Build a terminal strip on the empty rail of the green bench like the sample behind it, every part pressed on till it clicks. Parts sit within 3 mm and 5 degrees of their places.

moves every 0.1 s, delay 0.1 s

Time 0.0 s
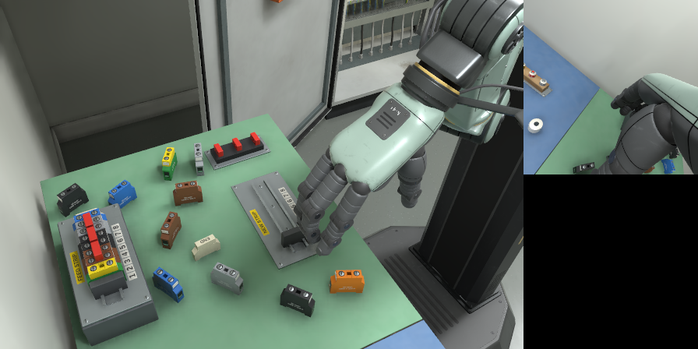C546 R533620349500600500412500452115t519487648i527625649m505626650r484626645e587629413

hold
Rm500498500
Ri497500500m500477498r500488501
Ri495500500m501448482r500451492
Ri493500499m502436455r502430465
Rm502454450r503441438
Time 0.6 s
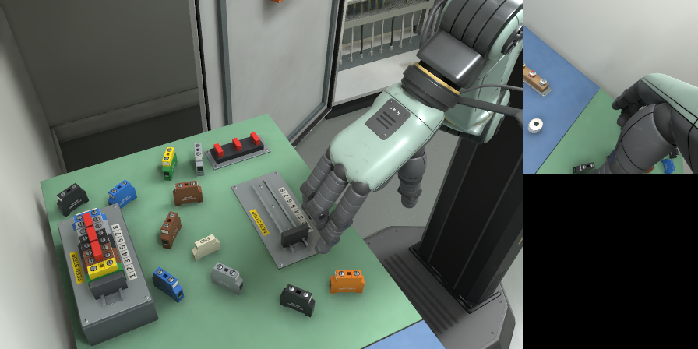C546 R533620349500600500412500452091t519487648i522623649m506572629r483575635e587629413

Rm502481465r503473445
Rr501495471
Rm500499493r500500491
Rm500500494
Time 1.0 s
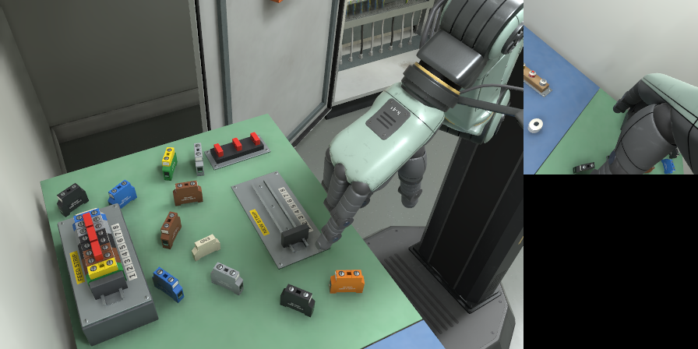C546 R533620349500600500412500452080t520487647i520621650m508553594r486548581e587629413

R500503500m500500496r500500499
R500510500e500509500
R500518500e500518500
R500523500e501522501
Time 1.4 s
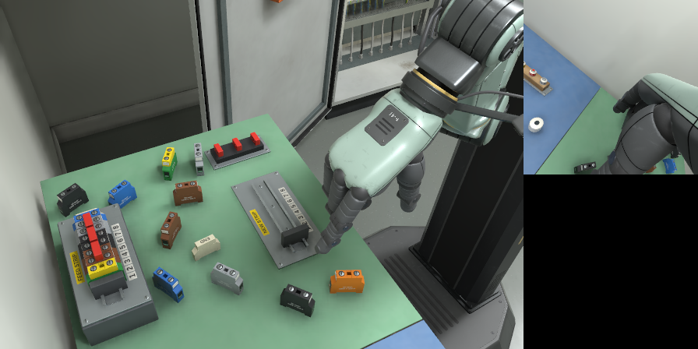C546 R533625349500600500412500452081t520487647i520621650m508553590r487548580e588633414

R500524500e502522502
R500522500e501521501
R500517500e499519498
R500509500e497514495
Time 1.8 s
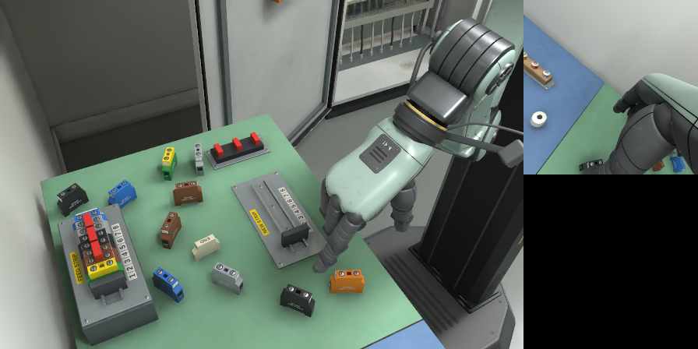C546 R533634349500600500412500452081t520487647i520621650m508553590r486548580e588640414

hold
R500500500
hold
hold
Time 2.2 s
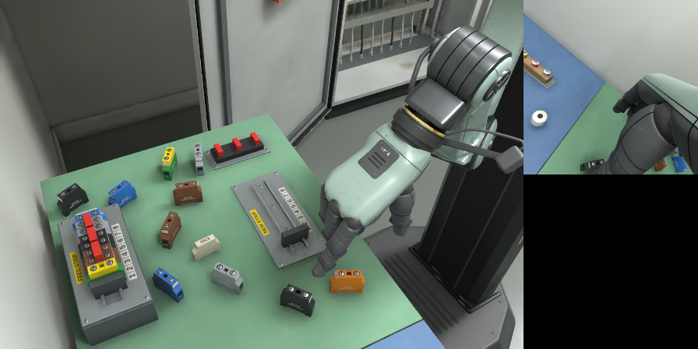C546 R533635349500600500412500452081t520487647i520621650m508553590r487548580e587643413

hold
R495504505500499500500t500503501i500497500
R490507511500497500500t500507501i500494500
R481510522500494500500t500510501i500492500
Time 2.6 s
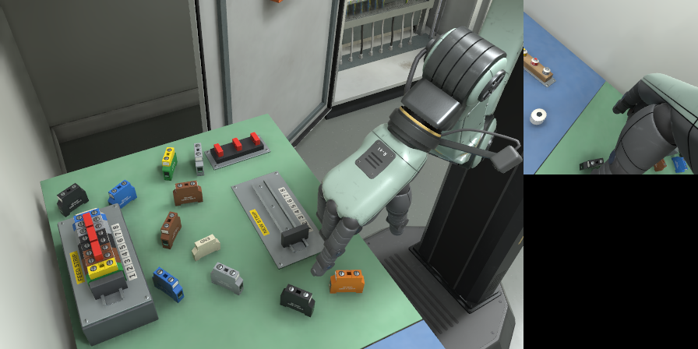C546 R531636350500600500413500451077t520488648i520617651m508553590r486548580e587644414

R474512531500491500500t500510500i500493499
R469513537500490500500t500510500i500493499
R467514539500490500500t500510500i500492500
R467516538500490500500t500511500i500491500
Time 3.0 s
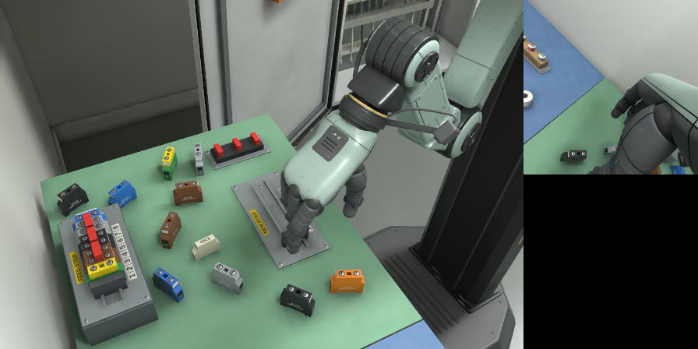C546 R520641364500600500420500439059t520502649i520607650m508553590r486548580e584646424

R467516538500490500500t500511500i500490500
R467516539500490500500t500511500i500496500
R467516539500490501500t500503500i500496500
R467517539500490501500t500503500i500497500
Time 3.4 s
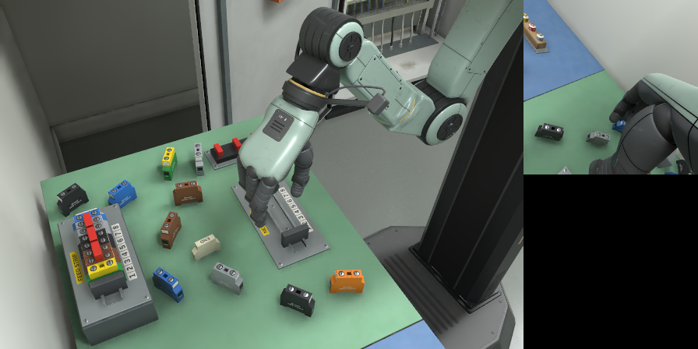C546 R505649382501600500431501427041t520515649i520598650m508553590r487548580e580648434

R467517538500490500500t500502500i500495500m500500499
R467517538500490500500t500516498i501484498m500500497r500501497
R467517538500489500500t500501500i499500500m500499500r500501500
R467517538500489501500i499504500m500500501r500500501
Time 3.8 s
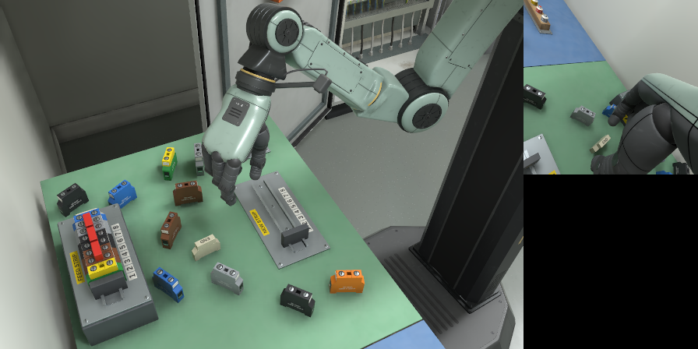C546 R489657401501600499446500416026t520524648i520587649m508552588r486549578e572645444

R467517539501490501500
R467517539501490500500
R467516538500490500500i500501500
R467516538500490501500
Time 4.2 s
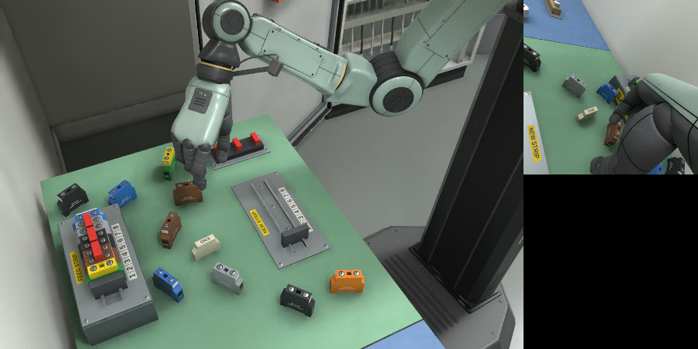C546 R476664416501600500459500409037t520518649i519594650m508553590r486548580e563642449

R467515538501490501500
R470514536501490501500
R472512533500491501500
R474511530500492501500
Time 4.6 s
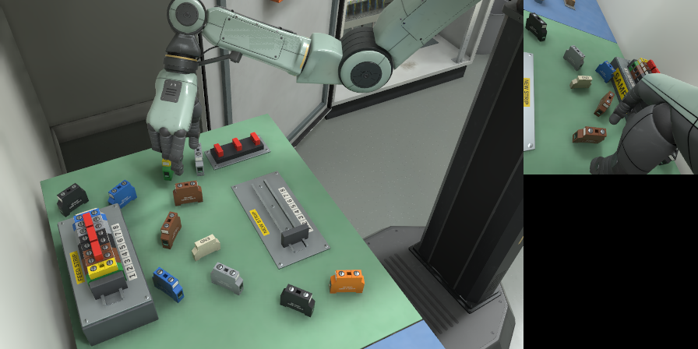C546 R462671433501600500473500404037t520517649i519595650m508553590r486548580e550633456

R476511527501493500500
R480510523501494500500
R487509517501496501500
R493507510500497501500
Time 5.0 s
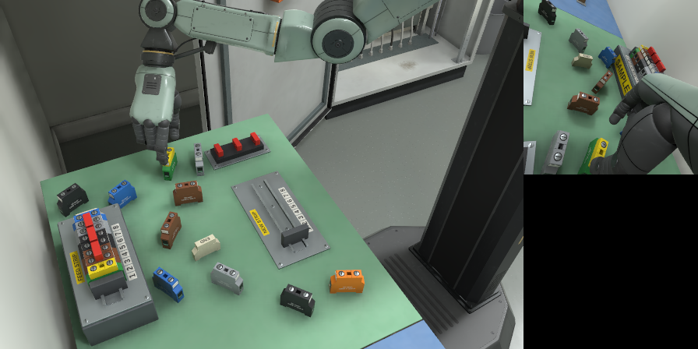C546 R452675444501600500484500401037t520517649i519595650m508553590r486548580e537621462

R497503504
hold
hold
R501505499501500500500t499502500i500499500
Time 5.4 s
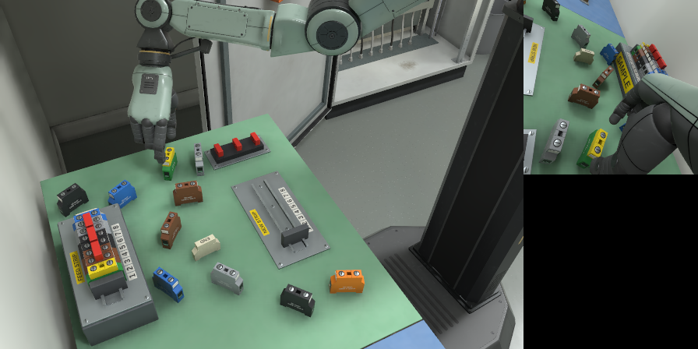C546 R451677446500600499486499401037t520517649i519595650m508553590r486548580e535617464

R501510499501499500500t500507500i501494500m500500499r500500499
R500513500t500502500i500499500m500499500r501500500
R499513500t500503500i500497500m500500501r500500501
R500510500t500504500i500495500m500500501r500500501
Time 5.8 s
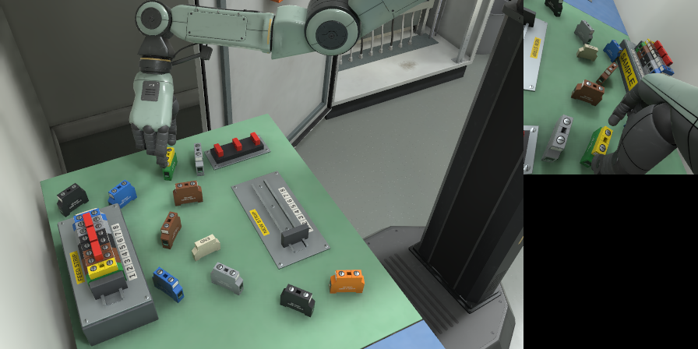C546 R451682446500600500486500401032t519521649i520592650m508552590r487548580e534617464

R500504500t500504500i500495500
R500501500t500504500i500495500
Rt500504500i500495500
Rt500504500
Rt501507499i501493499m500500499r500500499
